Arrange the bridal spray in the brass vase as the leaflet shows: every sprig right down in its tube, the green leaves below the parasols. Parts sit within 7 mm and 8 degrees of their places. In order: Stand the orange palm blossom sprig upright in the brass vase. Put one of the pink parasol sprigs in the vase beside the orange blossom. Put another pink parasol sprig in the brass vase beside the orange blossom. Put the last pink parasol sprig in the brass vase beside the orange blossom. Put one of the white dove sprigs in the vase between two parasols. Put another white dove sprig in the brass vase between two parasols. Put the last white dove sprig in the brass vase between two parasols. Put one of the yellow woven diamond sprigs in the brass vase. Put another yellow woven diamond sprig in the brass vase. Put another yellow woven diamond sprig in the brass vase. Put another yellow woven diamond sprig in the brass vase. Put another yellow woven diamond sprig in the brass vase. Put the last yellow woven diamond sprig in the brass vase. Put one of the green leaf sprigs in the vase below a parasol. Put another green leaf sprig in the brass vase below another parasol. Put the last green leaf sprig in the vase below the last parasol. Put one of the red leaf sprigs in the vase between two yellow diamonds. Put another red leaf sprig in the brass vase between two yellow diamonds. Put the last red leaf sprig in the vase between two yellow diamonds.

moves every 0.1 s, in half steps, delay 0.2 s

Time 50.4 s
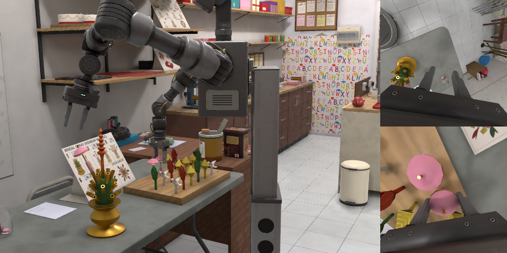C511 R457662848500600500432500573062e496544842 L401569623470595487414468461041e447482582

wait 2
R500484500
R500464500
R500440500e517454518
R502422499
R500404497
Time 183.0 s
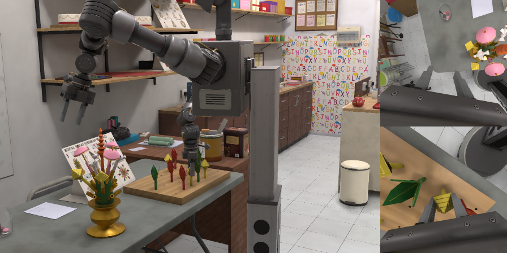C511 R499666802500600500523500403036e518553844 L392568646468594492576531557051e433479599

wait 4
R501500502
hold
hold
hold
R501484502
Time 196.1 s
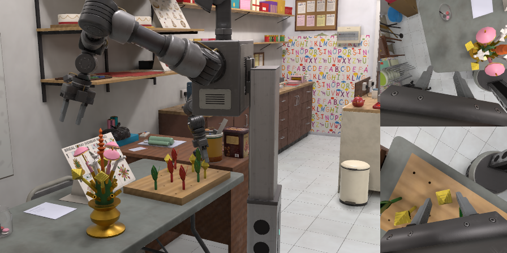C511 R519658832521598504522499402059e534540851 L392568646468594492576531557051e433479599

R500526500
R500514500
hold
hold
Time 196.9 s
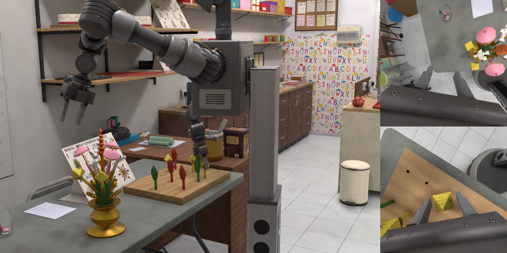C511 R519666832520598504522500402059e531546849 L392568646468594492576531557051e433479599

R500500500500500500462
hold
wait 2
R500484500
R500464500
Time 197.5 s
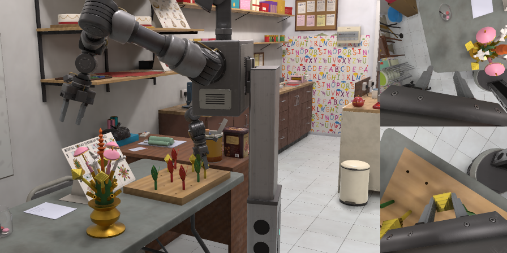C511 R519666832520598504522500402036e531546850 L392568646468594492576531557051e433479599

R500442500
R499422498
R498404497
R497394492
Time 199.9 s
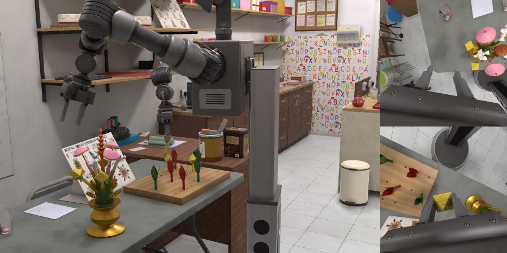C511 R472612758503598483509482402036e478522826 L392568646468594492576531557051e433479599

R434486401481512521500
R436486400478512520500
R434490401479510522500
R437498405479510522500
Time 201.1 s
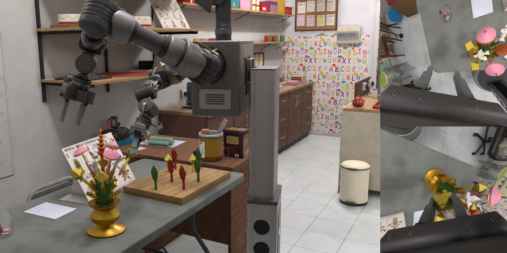C511 R437617710469584456504454411036e464544801 L392568645468594492576531557051e433479599

hold
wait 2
R500500500
R498502497
R496506495
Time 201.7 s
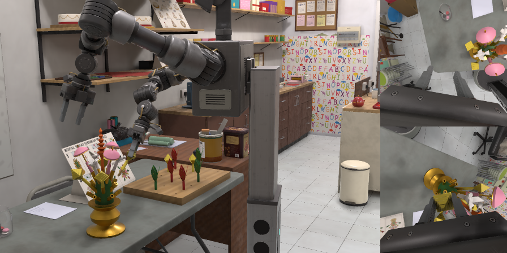C511 R436619709469584456504455411036e464545801 L392568646468594492576531557051e433480598

R493508495
R493508495
R496508495
R496508495
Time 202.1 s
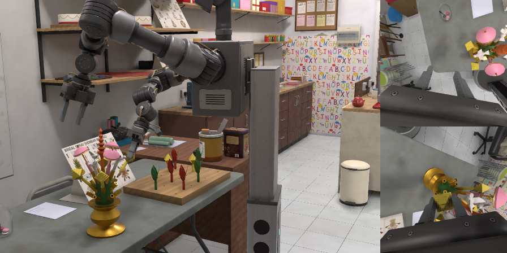C511 R435620708469584456504455411036e464546800 L392568645468594492576531557051e433480598

R495508497
R493508495
R496508495
R496508495
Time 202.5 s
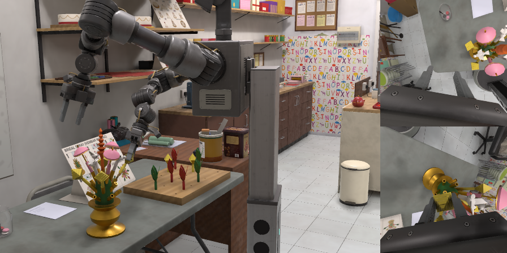C511 R434622707469584456504454411036e464547799 L392568646468594492576531557051e433480598

R495508497
R495508497
R495508497
R495508497
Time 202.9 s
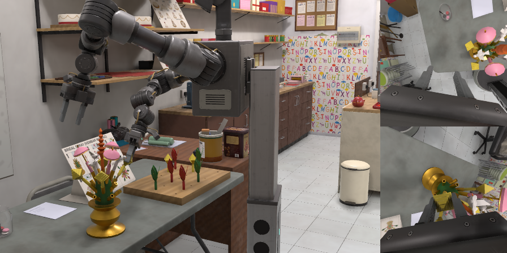C511 R433624706469584456504455411036e463548797 L392568645468594492576531557051e433480598

R495508494
R495508494
R495508497
R495508497
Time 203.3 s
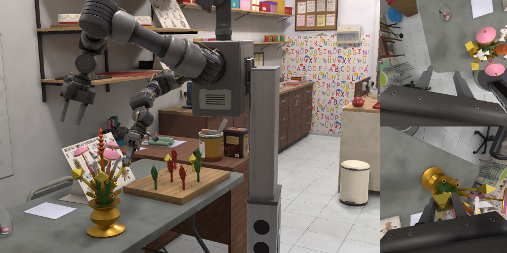C511 R432625705469584456504455411036e463550796 L392568646468594492576531557051e433480598

R496508495
R498506497
R499504498
hold
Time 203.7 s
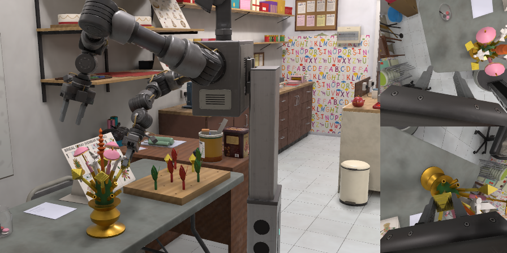C511 R431627704469584456504455411036e463551795 L392568646468594492576531557051e433480598

hold
R499500498
hold
hold
hold
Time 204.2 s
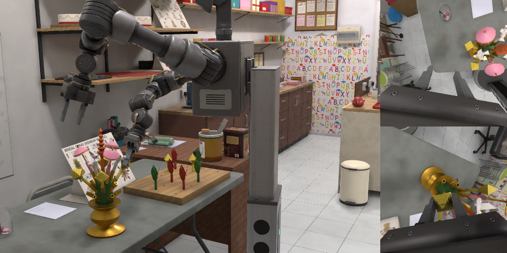C511 R431627704469584456504455411036e463551795 L392568646468594492576531557051e433480599

R500500500
hold
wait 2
R500500500500500500514
hold
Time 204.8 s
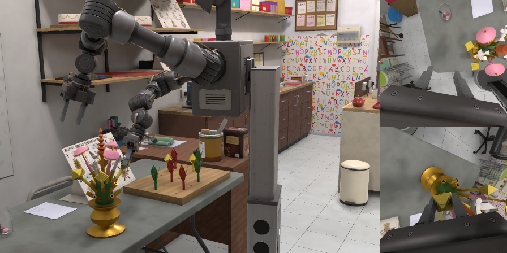C511 R430627704469584456504455411036e463551795 L392568645468594492576531557051e433480598

hold
hold
hold
R505494503
R513482510
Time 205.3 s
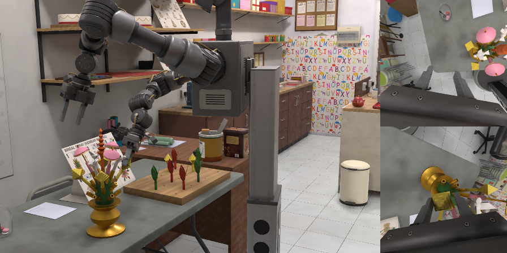C511 R430627704469584456504455411050e463551795 L392568645468594492576531557051e433480598

R521466519
R530452528
R539446543500504497500
R547446559503510490504
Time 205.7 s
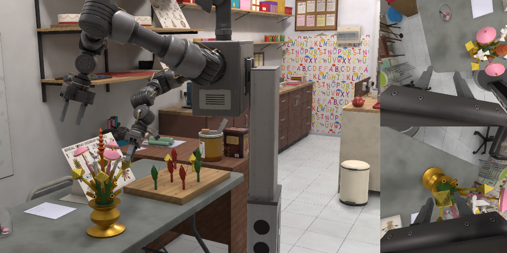C511 R434622707469584456504455411050e464549797 L392568645468594492576531557051e433480598

R545462582506518485500
R540486601509524483507e525454557
R534504613512526480500
R531514619514528479500
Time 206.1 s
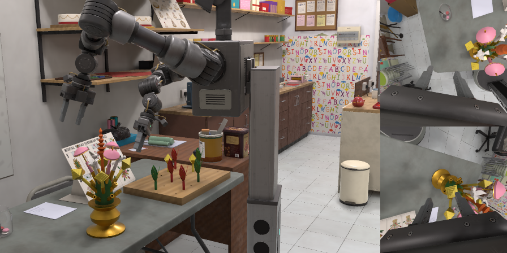C511 R443613721471587461492457410058e466540808 L392568645468594492576531557051e433480598

R528518618514530479500
R523520619513532482500
R521520619513532482500e543478550
R521520616513532482500
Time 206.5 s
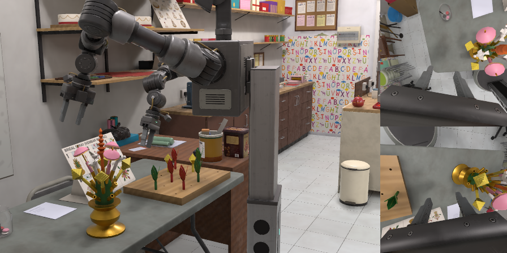C511 R449615746477594474468468411057e474534820 L392568646468594492576531557051e433479598

R521520616513532484500
R519520617512532486500
R519520617510530487500
R518520619510530487500
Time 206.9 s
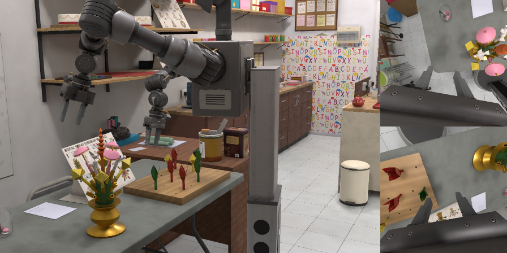C511 R454620770484598487445481419057e484530831 L392568645468594492576531557051e433480598

R517520614508530488500e553490537
R517520614507530489500
R514520611507528492500
R516520613505526493500
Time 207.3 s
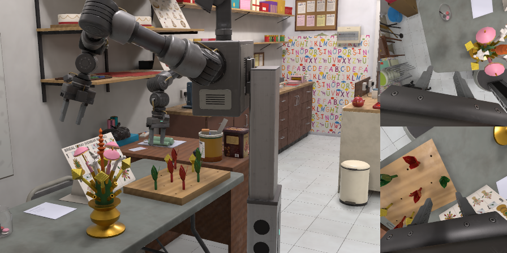C511 R458624795491600496427491433057e497529840 L392568646468594492576531557051e433480598

R516520613503524495500
R516522613502524496500
R516524613502524496500
R516526613500522497500e530502512
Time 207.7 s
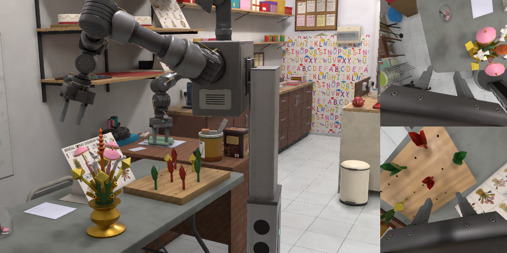C511 R461628819496600500415496448057e508530846 L392568646468594492576531557051e433480598

R515528608499520498500
R513528610499520498500
R513532602500520497500
R509532592500518497500
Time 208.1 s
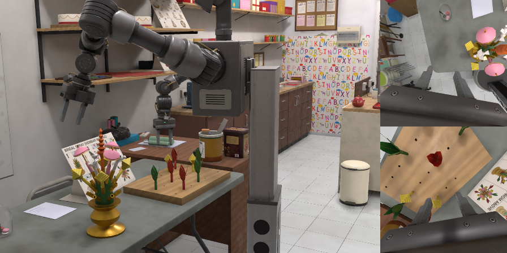C511 R464634843498600499408498462057e516530849 L392568646468594492576531557051e433480598

R509532575500516497500
R505530555502514499500
R501520530503510500500
R502510512
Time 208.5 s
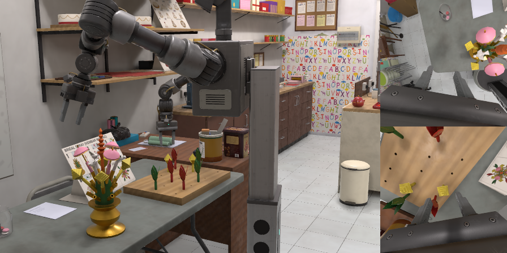C511 R467641861500600499403500474057e515535848 L392568646468594492576531557051e433480598

hold
hold
hold
R500522500
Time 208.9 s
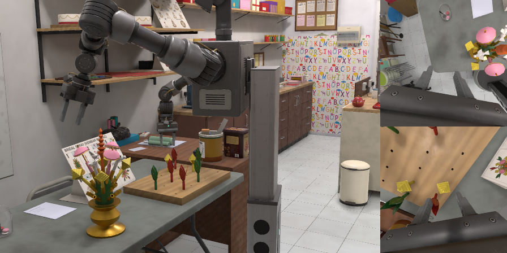C511 R467643863500600500403500477057e514537847 L392568646468594492576531557051e433480598

R499548498
R500574497500502500500
R500582500
R500572500
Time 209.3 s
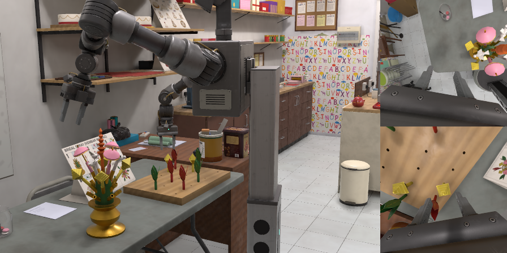C511 R467650863500600500403500477057e512540846 L392568646468594492576531557051e433480598

R500552500
R500534500
R502524499
R502514499
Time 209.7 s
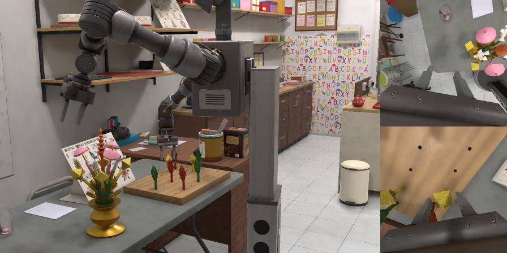C511 R467664863500600500402500478057e507551840 L392568646468594492576531557051e433480598

hold
hold
R500500500500500500460
R500500500500500500460
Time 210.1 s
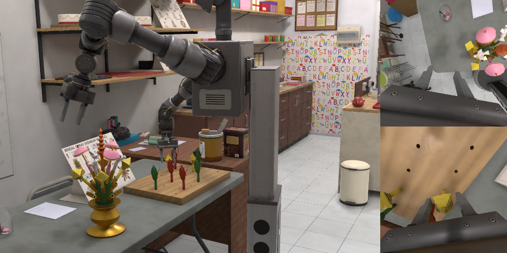C511 R467666863500600500402500478057e506554838 L392568646468594492576531557051e433480598

R500500500500500500460
R500500500500500500460
hold
hold
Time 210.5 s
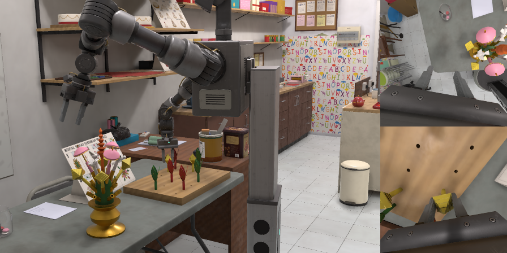C511 R467666863500600500402500478037e505554838 L392568646468594492576531557051e433480598

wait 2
R500484500
R500466500
R501442502
R502424499497498500500e524436530
R500406500491494502500
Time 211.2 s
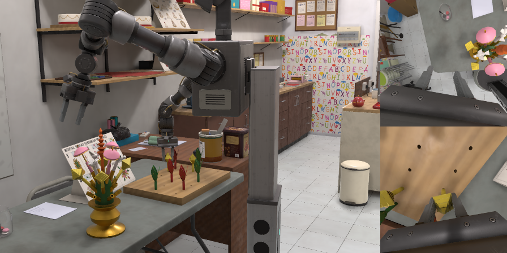C511 R467663863500600500402500478036e507551840 L392568646468594492576531557051e433480599

R499402498483488501500
R498412501475484504500
R498422504469482506500
R505432506469480509500
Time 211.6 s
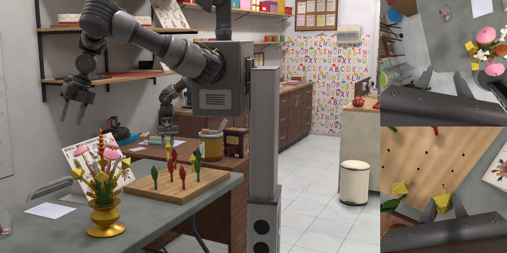C511 R467645863499600494404498474036e512538846 L392568646468594492576531557051e433480599

R508428504469478509500
R515424503472480510500
R517422505475482507500
R517430505481484505500
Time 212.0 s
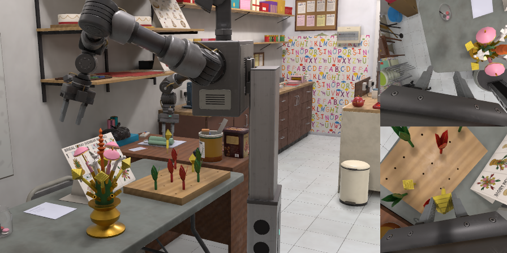C511 R467629864495596473409485462036e514531848 L392568646468594492576531557051e433480599

R511444501487488506500
R507468499492492503500
hold
hold
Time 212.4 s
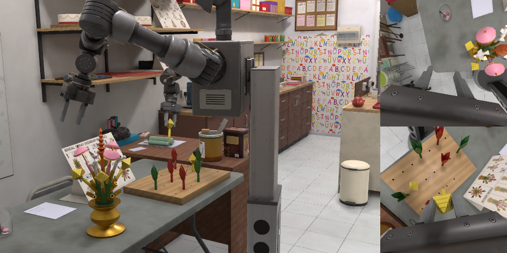C511 R471615865494591459415474455036e512525848 L392568646468594492576531557051e433480599

hold
hold
B500500502
B500500508
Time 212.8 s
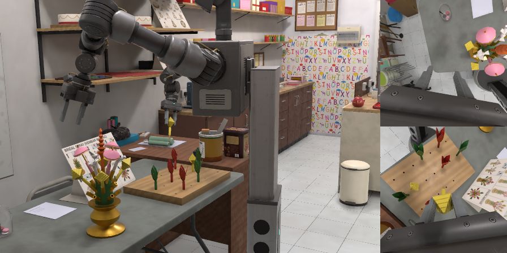C511 R471613865494590458416473454036e512524848 L392568646468594492576531557051e433480599

B500500517
B500500526
R498498497 L499500496 B500500534
B500500542
